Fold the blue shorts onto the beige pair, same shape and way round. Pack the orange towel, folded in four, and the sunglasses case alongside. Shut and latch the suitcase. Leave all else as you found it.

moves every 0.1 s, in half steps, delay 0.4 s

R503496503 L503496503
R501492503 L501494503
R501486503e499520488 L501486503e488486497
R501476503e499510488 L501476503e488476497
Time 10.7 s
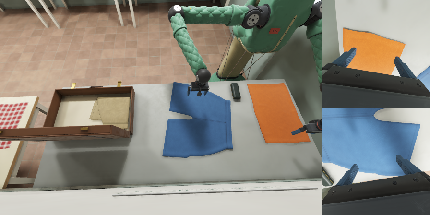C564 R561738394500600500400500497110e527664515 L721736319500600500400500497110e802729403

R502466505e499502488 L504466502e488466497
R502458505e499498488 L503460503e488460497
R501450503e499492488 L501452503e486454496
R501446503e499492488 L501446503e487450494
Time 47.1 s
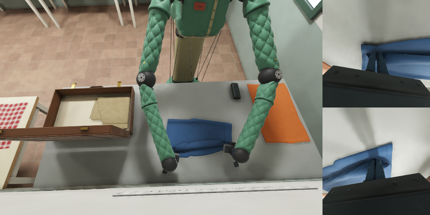C564 R512766297507589545401500516003e478681393 L610766308507589545401500516007e659682395

R502496505
hold
hold
hold
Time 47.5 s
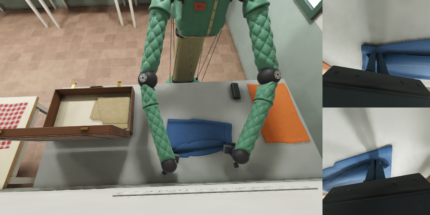C564 R511766297507589545401500516003e478681392 L610766307507589545401500516007e659681395

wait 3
R499496497503500499500 L500498500503500499500
R496496494 L502498496
R499496497 L502498495503500499500
R497496501500500500520 L502498496501500498517
R496494505 L501496498
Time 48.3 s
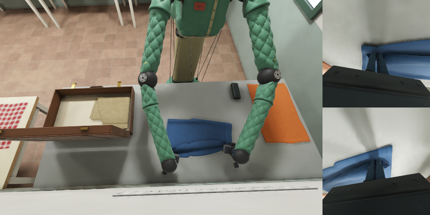C564 R511766297507589545401500516003e480680391 L611766307507589545401500516007e657681394

R493492506500500500527 L505494498500500500523
R493490506 L505492498
R500484504 L502490496
R499478502496500500500 L500480496495500502500
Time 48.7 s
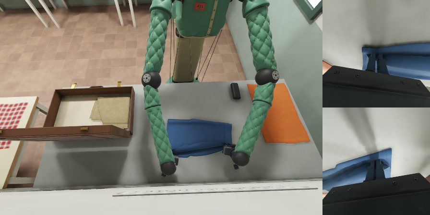C564 R511766294508588547401500516003e484678390 L611766305508588546401501516007e654680393

R501466498490500502505 L498468495490500502506
R499454502486500502500 L501456498486500502500e514482493
R502446505484500501500 L498446505483500503500
R500440509479500502505e452490509 L502438510480500504504
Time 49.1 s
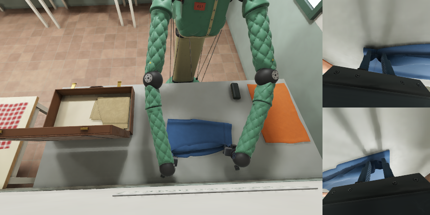C564 R509765293508588547401500516030e485677389 L611765304508588546401500516030e655679393

R502434514477500503500e441488515 L502434514478500505500
R503434517476502504500e446492517 L503436517476500504500
R506442520477502503500e452496518 L504442520476500504500
R503458517482500501500 L502458514483500503500
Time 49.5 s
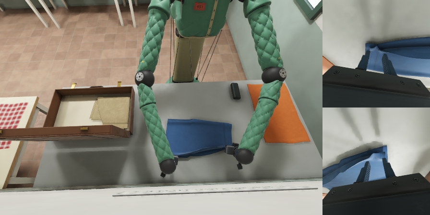C564 R509755292505593536401500516040e466677394 L611755304506593536401500516040e669676396

L501482507493500501500
R501496503 L499496502
hold
hold
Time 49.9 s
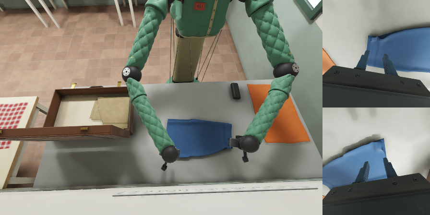C564 R510743296503598519401500516040e450676400 L612743307504598518401501517040e684674401

hold
hold
R501492507 L501492507
R502492505 L501494507
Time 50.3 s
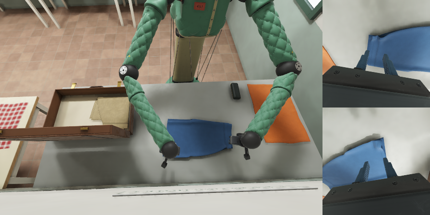C564 R510742296503598517401500516040e450676400 L612742307504598517401501517040e684674401

hold
hold
hold
L500496504
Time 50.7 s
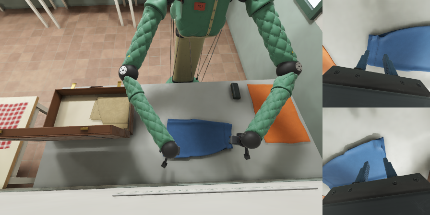C564 R510741297503598517401500516040e449676401 L612741308504598517401501517040e685674401

R509496504497500501500 L492496512499500502500
R520496505496500500504 L484496521497500501505
R531498503496500500500 L473498531496500500500
R540500503495500502504 L461500542493500501504
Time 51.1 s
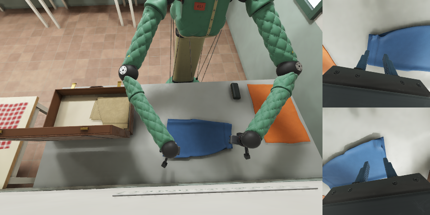C564 R510741297503598517401500516040e449676401 L612742308504598517401501517040e685674401

R549502503493500501500 L452504548493500501500
R553504504491500500504 L446506552493500501504
R551508504490500502500 L444506551492500503500
R549510503492500503504 L444510551492500503504
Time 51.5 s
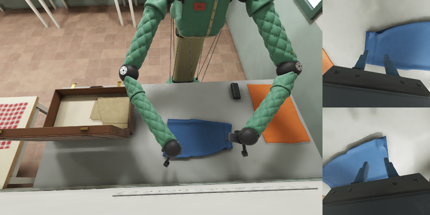C564 R515742297503599515401500516048e451677400 L607742313503599515401501517049e687676403

R548510502493500501500 L445512549492498503500e480518500
R545512503491500500504 L444510545493498501504e477516498
R543514502491500500500 L443512542493500501500
R541514501493500501503 L443514542493502501503
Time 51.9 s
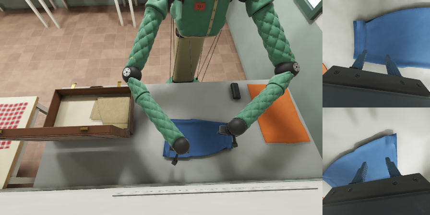C564 R526744297501600508401500516056e456679399 L595744324502600508401500516057e687682406

R539514502493500501500e542506486 L442514542495500502500
R540518503496500500503 L437516542497500503503
R540520503 L432522544497500501500
R540526503 L430526543
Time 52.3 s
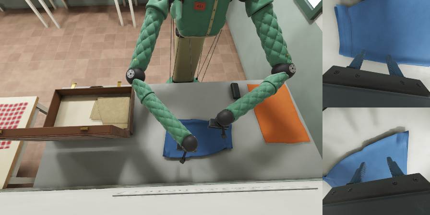C564 R536747297500600503401500516063e461682398 L582747333501600503401500516064e684685407

R534530502 L434532538
R530536503498500499504 L446538532500500500503e453524496
R518540504 L467540520e465518499
R507542503 L485540509e474518504
